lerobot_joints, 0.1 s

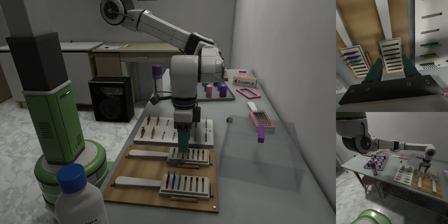R joints 7 68 84 84 -67 -93 -90, 640 -410 921, 0 0 -100, 0 100 0, 54. Torso joints 477. Base. Camera 690 -987 1314, -15 88 -45, 99 15 -3
{"j1.pos": 7.1, "j2.pos": 67.6, "j3.pos": 83.9, "j4.pos": 84.5, "j5.pos": -66.9, "j6.pos": -93.3, "j7.pos": -89.6, "grip.pos": 57, "t1.pos": 476.5, "forward.pos": 0.0, "left.pos": 0.0, "turn_left.pos": 0.0}

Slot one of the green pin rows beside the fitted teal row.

{"j1.pos": -1.8, "j2.pos": 66.7, "j3.pos": 87.1, "j4.pos": 94.1, "j5.pos": -67.1, "j6.pos": -94.4, "j7.pos": -90.8, "grip.pos": 57, "t1.pos": 476.7, "forward.pos": 0.0, "left.pos": 0.1, "turn_left.pos": 0.0}
